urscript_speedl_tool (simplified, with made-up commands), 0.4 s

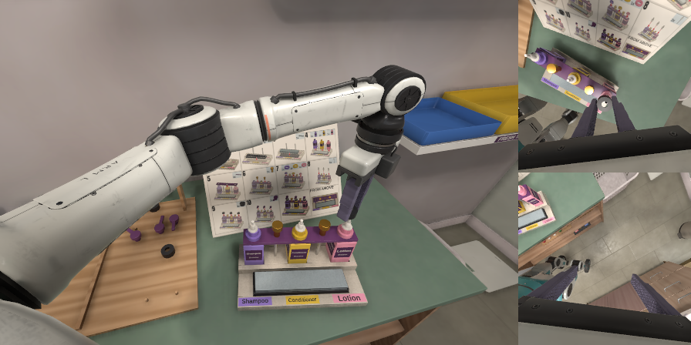R 470 185 -62, 0 100 0, 90 0 -44, 128. L 198 367 338, -1 100 0, 75 0 66, 33. Base. Head 26 38. Camera 572, 0 62 79, 100 0 0

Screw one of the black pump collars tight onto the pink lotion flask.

right: speedl(in_tool([0.000, 0.000, 0.000, 0.00, 0.00, 0.00]), a=5)
right: rq_move(0)
left: speedl(in_tool([-0.014, 0.006, 0.007, 0.00, 0.00, 0.00]), a=5)
left: rq_move(218)
set_base([0.000, 0.000, 0.000])
set_head([0.00, 0.00])
